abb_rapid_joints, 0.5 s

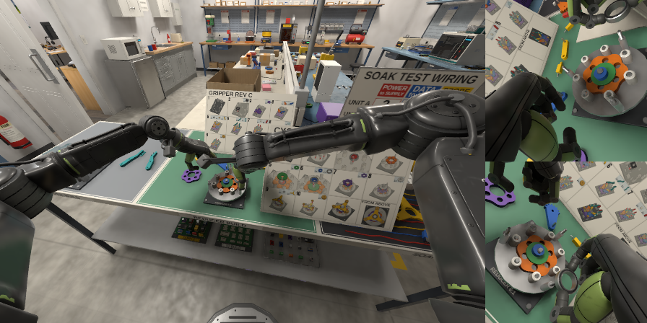R joints 108 18 -107 110 65 -71 91, 468 11 992, -1 -1 -100, 99 15 -1, 17, tips 18 24 106, 17 68 108, 6 44 64, -10 42 57, -22 41 52. L joints 84 45 -83 86 100 -58 -26, 552 152 971, 0 0 -100, -46 89 -1, 14, tips 17 -27 107, 17 -67 108, 6 -44 74, -10 -41 64, -21 -39 59. Torso joints 419. Base. Head 0 41. Camera 108 1 1396, 75 0 -66, 0 -100 0
T_ROB_R: MoveAbsJ [108.2,18.1,-107.2,110.1,64.7,-71.0,91.0], vmax, fine, tool0;
T_ROB_R: g_MoveTo 16.8;
T_ROB_R: Set_thumb [17.6,24.5,106.1];
T_ROB_R: Set_index [17.1,68.1,107.6];
T_ROB_R: Set_middle [6.3,44.5,64.1];
T_ROB_R: Set_ring [-10.0,42.3,57.1];
T_ROB_R: Set_little [-21.8,41.3,51.9];
T_ROB_L: MoveAbsJ [84.0,44.7,-82.8,85.9,100.5,-58.0,-25.6], vmax, fine, tool0;
T_ROB_L: g_MoveTo 13.7;
T_ROB_L: Set_thumb [17.3,-26.8,106.7];
T_ROB_L: Set_index [17.3,-67.2,107.9];
T_ROB_L: Set_middle [6.3,-43.7,74.0];
T_ROB_L: Set_ring [-10.1,-40.6,64.4];
T_ROB_L: Set_little [-21.4,-39.1,59.5];
Set_torso [419.1];
Set_base [0.0,0.0,0.0];
Set_head [0.1,41.3];

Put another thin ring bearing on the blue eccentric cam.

T_ROB_R: MoveAbsJ [102.7,8.7,-108.2,93.7,63.5,-63.9,83.0], vmax, fine, tool0;
T_ROB_R: g_MoveTo 13.0;
T_ROB_R: Set_thumb [17.3,26.2,104.9];
T_ROB_R: Set_index [18.1,63.2,106.3];
T_ROB_R: Set_middle [6.3,44.5,64.0];
T_ROB_R: Set_ring [-10.1,42.5,57.1];
T_ROB_R: Set_little [-21.5,41.3,51.8];
T_ROB_L: MoveAbsJ [85.5,50.9,-84.5,87.9,90.6,-54.3,-6.2], vmax, fine, tool0;
T_ROB_L: g_MoveTo 14.2;
T_ROB_L: Set_thumb [17.3,-26.7,106.7];
T_ROB_L: Set_index [16.8,-67.4,107.8];
T_ROB_L: Set_middle [6.2,-43.7,74.2];
T_ROB_L: Set_ring [-10.1,-40.5,65.3];
T_ROB_L: Set_little [-21.1,-39.0,59.7];
Set_head [0.2,41.3];
